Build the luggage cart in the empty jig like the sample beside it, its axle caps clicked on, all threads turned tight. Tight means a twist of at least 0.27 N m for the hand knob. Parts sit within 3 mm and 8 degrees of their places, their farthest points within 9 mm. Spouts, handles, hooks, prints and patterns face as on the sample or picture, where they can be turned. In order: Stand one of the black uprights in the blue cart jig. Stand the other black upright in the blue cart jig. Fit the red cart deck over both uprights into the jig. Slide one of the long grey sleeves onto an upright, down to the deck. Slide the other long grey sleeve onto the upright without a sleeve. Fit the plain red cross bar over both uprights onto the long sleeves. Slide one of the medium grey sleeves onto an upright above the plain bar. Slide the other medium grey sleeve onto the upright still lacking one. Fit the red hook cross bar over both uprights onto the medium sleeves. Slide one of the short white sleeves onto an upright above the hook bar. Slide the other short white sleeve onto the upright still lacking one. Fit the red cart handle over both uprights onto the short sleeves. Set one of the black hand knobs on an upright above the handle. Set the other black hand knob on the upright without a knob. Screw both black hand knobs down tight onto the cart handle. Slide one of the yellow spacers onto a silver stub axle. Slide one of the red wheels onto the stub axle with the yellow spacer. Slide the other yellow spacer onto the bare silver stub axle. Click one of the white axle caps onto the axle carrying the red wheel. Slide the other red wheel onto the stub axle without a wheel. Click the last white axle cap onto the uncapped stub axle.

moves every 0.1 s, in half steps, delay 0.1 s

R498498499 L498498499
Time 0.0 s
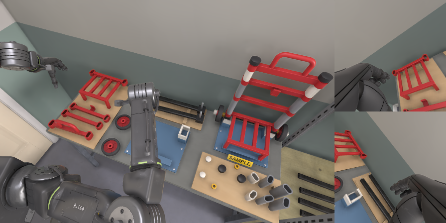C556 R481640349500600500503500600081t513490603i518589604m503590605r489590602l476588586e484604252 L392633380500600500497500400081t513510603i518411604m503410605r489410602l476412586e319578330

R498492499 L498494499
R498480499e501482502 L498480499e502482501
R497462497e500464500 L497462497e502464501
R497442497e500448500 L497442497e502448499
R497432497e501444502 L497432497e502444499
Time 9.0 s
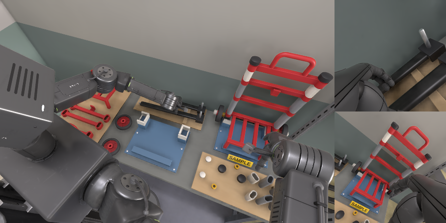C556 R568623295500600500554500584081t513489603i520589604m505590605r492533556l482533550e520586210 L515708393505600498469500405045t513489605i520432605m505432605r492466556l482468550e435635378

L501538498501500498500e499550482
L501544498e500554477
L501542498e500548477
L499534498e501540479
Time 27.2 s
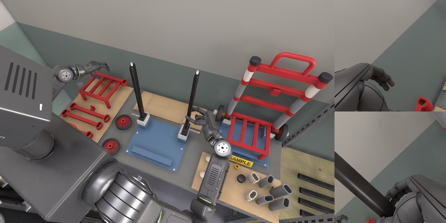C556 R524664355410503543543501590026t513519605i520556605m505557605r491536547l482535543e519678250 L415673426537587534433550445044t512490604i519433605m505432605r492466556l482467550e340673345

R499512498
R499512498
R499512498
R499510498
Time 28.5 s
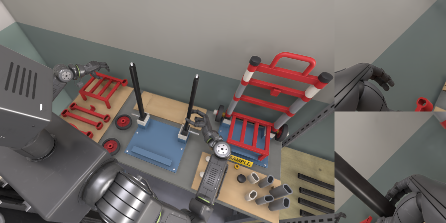C556 R524668355410503543543501590026t513519605i520556605m505557605r491536547l482535543e518680251 L415673426537587534433550445044t512490604i519433605m505432605r492466556l482467550e340673345

R485516504501498498500
R488522503
R494526500
R499524496499500498500
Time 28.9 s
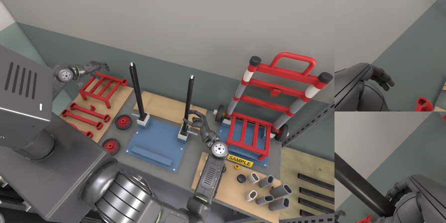C556 R522672356409503542542500591026t513519605i520556605m505557605r491536547l482535543e516681252 L415673426537587534433550445044t512490604i519433605m505432605r492466556l482467550e340673345

R501520496
hold
R501506498
hold
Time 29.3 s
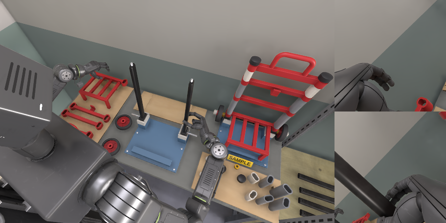C556 R522674356409504542542501591026t514519605i520556605m505557605r491536547l482535543e515681252 L415673426537587534433550445044t512490604i519433605m505432605r492466556l482467550e340673345

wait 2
R501500498t502515496i499493498m500495498
R501498498t500505499i499498500m500498500
Rt500499500i500501500m500501500
R501498498t500499500i500501500m500501500
Rt500498500i500502500m500502500
Rt500498500i500502500m500502500
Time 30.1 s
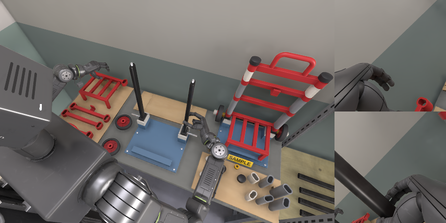C556 R523674356409504542542501591029t514516605i520558606m506559605r491536547l482535543e515681252 L415673426537587534433550445044t512490604i519433605m505432605r492466556l482467550e340673345

Rt500495500i500507500m500505500r500499501l500499501
Rt499494500i500508500m500507500r500499504l500500502
Rt499497500r500499503l500499503
Rr500499506l501497503
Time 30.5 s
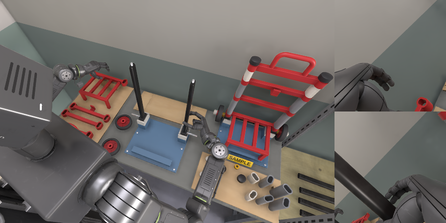C556 R523674356409504542542501591042t513511605i520566606m506566605r491535550l481535545e516681252 L415673426537587534433550445044t512490604i519433605m505432605r492466556l482467550e340673345

Rl501498504
Lt500501500i500498500m501498500
R507496494r500500502l500500502 L498500499499502502500t500507500i500492500m501493500
R520490489 L496500499499506504500t500512500i500487500m500487500
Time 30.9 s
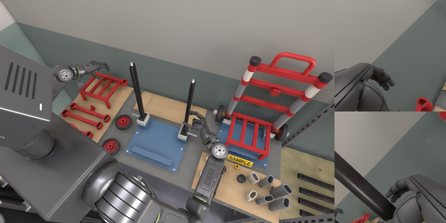C556 R523674355409504542542501591043t513511605i520567606m506567605r492534555l482533549e516681252 L415673426537587534433550445049t512491604i519430605m505430605r492466556l482467550e339673345

R536484480l500500501 L492502500498514509500t500516500i500484500m500484500
R551480474 L488506501499522513500t500515499i500487500m500485500
R559486466497504497500 L484510502498530517500m500491500
R560500461494508491500 L480512501499536521500i500497499
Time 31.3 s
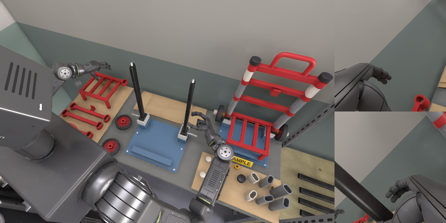C556 R530672352409504542542501591043t513511605i520567606m506567605r492534555l482533549e518679251 L414675427534589529425545451081t512509604i520412605m505412605r492466556l482467550e336668349

R556524454488516485500 L478512504500540523500
R551546449484522479500 L476512504500542525500
R544564447481526474500 L477512506500542525500
R538574449478528471500 L477512506500544523500
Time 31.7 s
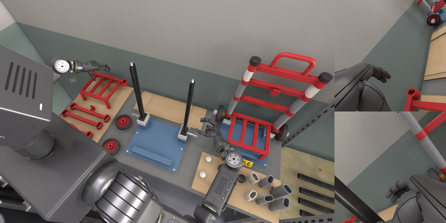C556 R539678345415517551552503586043t513511605i520567606m506567605r492534555l482533550e519677244 L410677427528593522411534470081t512510603i520412604m505411605r492466556l482467550e333660355

R532580450475530469500e487484433 L477514506500544523500
R528580451475532469500 L477516508499544521500
R527574452475532469500 L477518508499544521500
R525566452475532469500 L480520509499544521500e515466548
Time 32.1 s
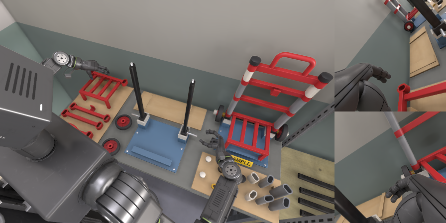C556 R545692338430537560566504575043t513511605i520567606m506567605r492534555l482533550e517674233 L406680428521596516403523493081t512510603i520411604m505411605r492466556l482467550e334655362

R521558455475532469500 L480522509498544523500e515460550
R519552456475532469500 L480526509496544524500e520458551
R518542458475532469500 L480530509496542524500e525466549
R516530459476532471500 L482532509495538522500e528474544
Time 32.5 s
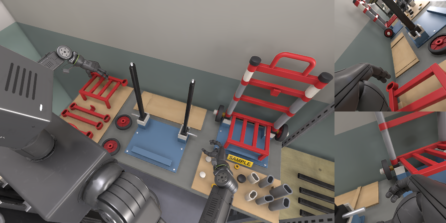C556 R549701331449557565579501561043t513511605i520567606m506567605r492534555l482533550e514670224 L403684430512599510402510517081t512510603i520411604m505411605r492466556l482467550e337649370

R514518459476534471500 L486534508495534520500e529480538
R512508460476534471500 L487534506496528518500e527486532
R513502462476534471500 L491534504497522513500e523492523
R513498462476536471500 L494530502e514496513
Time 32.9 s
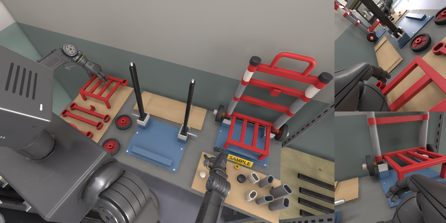C556 R552704325471572563588495546043t513511605i520567606m506567605r492534555l482533550e506672221 L401690431504600506406501534081t512510603i520411604m505411605r492466556l482467550e341646376

R513496463476536471500 L496522501e508498508
R513494463474536472500 L498512499501502502500
R511492464474536474500
R510490466473536474500
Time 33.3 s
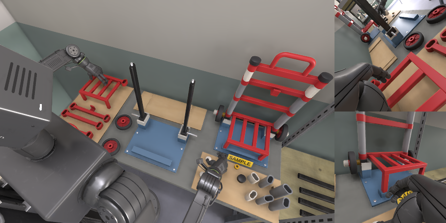C556 R555704319495582556594486530043t513511605i520567606m506567605r492534555l482533550e494680224 L400693431502600506407500536081t512510603i520411604m505411605r492466556l482467550e342646377

R508488469473538476500
R507486471473538476500
R507486471473536476500
R505486474475534478500
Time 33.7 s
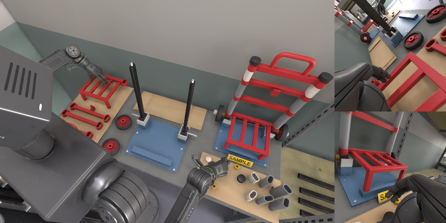C556 R556702314514588545596477515043t513511605i520567606m506567605r492534555l482533550e486685229 L400693431502600506407500536081t512510603i520411604m505411605r492466556l482467550e342646377

R506488476478530479500 L501498498
R505490480481526484500e480516532
R504492484484520488500e491508521
R503494487489514490500e497506511
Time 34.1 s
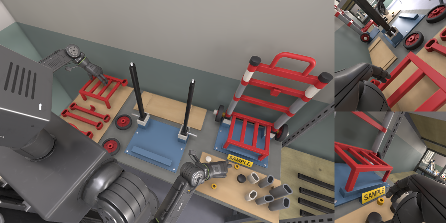C556 R558700310530590530595468502043t513511605i520567606m506567605r492534555l482533550e480689236 L400693431502600506407500536081t512510603i520411604m505411605r492466556l482467550e342646377

hold
L499498498
hold
hold
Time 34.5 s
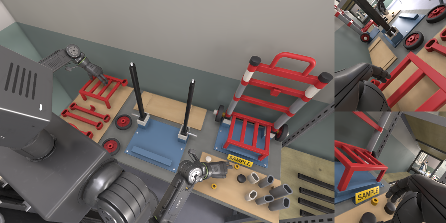C556 R558700309534590526594465499043t513511605i520567606m506567605r492534555l482533550e479689238 L400693432502600506407500536081t512510603i520411604m505411605r492466556l482467550e342646377

hold
hold
hold
R501500498
R501502498
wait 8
L501500498
L502510499e503498503
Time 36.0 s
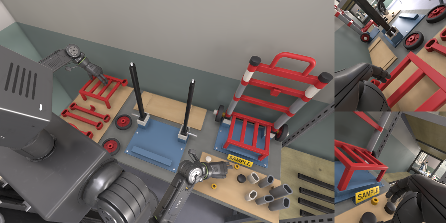C556 R558700309534590526594465499043t513511605i520567606m506567605r492534555l482533550e479689238 L400693432502600506407500536081t512510603i520411604m505411605r492466556l482467550e342646377

L502524499500502500500e505498505
L501538502e506496507
L501544502e508498506
L501542502e508498506
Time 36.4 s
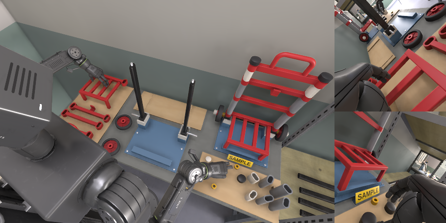C556 R558700309534590526594465499043t513511605i520567606m506567605r492534555l482533550e479689238 L400698432502600506407500537081t512510603i520411604m505411605r492466556l482467550e343646378

L502532499e508500506
L501520498
hold
L499502498
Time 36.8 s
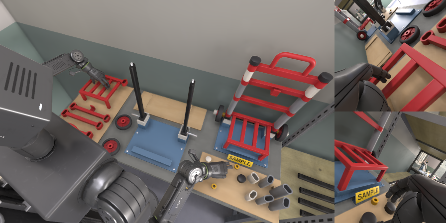C556 R558700309534590526594465499043t513511605i520567606m506567605r492534555l482533550e479689237 L401703432502600506407500537081t512510603i520411604m505411605r492466556l482467550e344646378

hold
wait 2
L499500498t500495501i500503501m500501500
Lt500491501i500509501m500505500
L499502498
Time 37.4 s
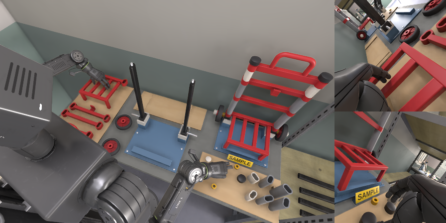C556 R558700309534590526594465499043t513511605i520567606m506567605r492534555l482533550e479689237 L400703432502600506407500537079t512506604i520415605m505412605r492466556l482467550e344646378

L501502498t500494500i500506500m500505500
Lt500501500i501500500m500505500
Lm500505500
Lm500505500
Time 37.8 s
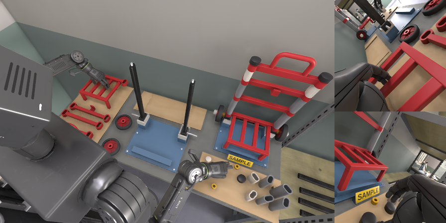C556 R558700309534590526594465499043t513511605i520567606m506567605r492534555l482533550e479689238 L400704432502600506407500537074t512505604i520418605m505419605r492466556l482467550e344646378

Lt500498501i500502501m500500499
Lt501486502i499507501m500505500r500500499l500500499
Lt501474501i499513501m500511500r500500497l500500498
L499492496t502465498i499517500m500516499
L498482492t501467498i499517500l501500498
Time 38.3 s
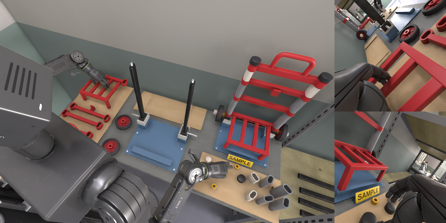C556 R558700309534590526594465499043t513511605i520567606m506567605r492534555l482533550e479689237 L400704432502600506407500537069t512502605i520420606m505420605r492466554l482467549e344646378

L497468488r500500498l501499498
L496454486t501469498r500500498
L504442484r500500498l500500498
L514426482e479460499
